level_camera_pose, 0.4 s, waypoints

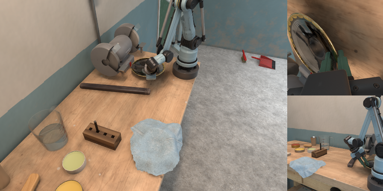R 28 680 893, -3 80 60, 4 60 -80, 16. Camera 713, -1 68 73, 100 1 0
R507670473497580560504560420016

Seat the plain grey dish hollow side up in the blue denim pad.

R508661473497582557504557418001
